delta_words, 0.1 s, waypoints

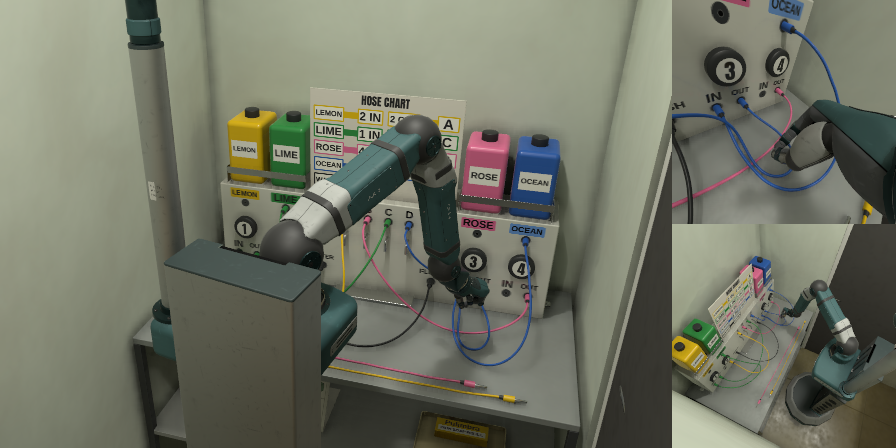R 346 946 1415, -11 91 40, 98 3 19, 0, tips 15 40 123, 17 51 124, 6 44 72. Base. Camera 1072, 0 45 89, 100 -1 0

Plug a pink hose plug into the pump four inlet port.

R left 7 down 3 near 35 tipnear 7 ccw 10 tipright 7t500498501i499505501m500500502 B500500500
